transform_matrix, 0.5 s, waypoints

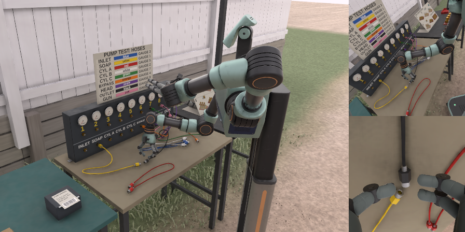R 489 -219 35, 8 26 -96, -86 50 7, 28, tips 0 -24 129, 12 22 130, -12 22 131. L 351 99 554, 4 -94 -34, -91 11 -40, 126, tips 0 102 126, 12 -103 129, -12 -103 129. Base. Camera 333 1253 981, 0 -91 -42, -100 -2 3
right matrix: -0.503 -0.861 0.076 0.489 -0.823 0.504 0.261 -0.219 -0.263 0.068 -0.962 0.035; gripper: 0.028; thumb: 0.000 -0.024 0.129; index: 0.012 0.022 0.130; middle: -0.012 0.022 0.131
left matrix: -0.413 -0.910 0.036 0.351 -0.325 0.110 -0.939 0.099 0.851 -0.399 -0.341 0.554; gripper: 0.126; thumb: 0.000 0.102 0.126; index: 0.012 -0.103 0.129; middle: -0.012 -0.103 0.129
base: 0.000 0.000 0.000

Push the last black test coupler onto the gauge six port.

right matrix: -0.494 -0.866 0.085 0.490 -0.822 0.496 0.279 -0.216 -0.284 0.068 -0.957 0.002
left matrix: -0.416 -0.909 0.037 0.351 -0.325 0.111 -0.939 0.100 0.849 -0.403 -0.341 0.554; thumb: 0.000 0.102 0.125; index: 0.012 -0.103 0.128; middle: -0.012 -0.103 0.128
base: -0.001 0.000 0.000
